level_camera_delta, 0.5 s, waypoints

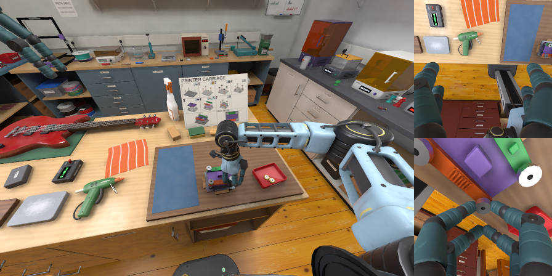R 113 496 263, 24 96 -16, 55 0 83, 14, tips 18 -15 131, 19 16 131, -19 6 127, -19 -6 127. L -372 97 282, 0 100 0, 98 0 17, 112, tips 19 66 131, 19 -66 131, -19 -66 131, -19 66 131. Base. Head -10 45. Camera 1449, 0 71 70, 100 0 0

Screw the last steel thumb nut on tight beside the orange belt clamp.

R482501494500648500486t500513494i500479491m500490495r500510495 L500500500
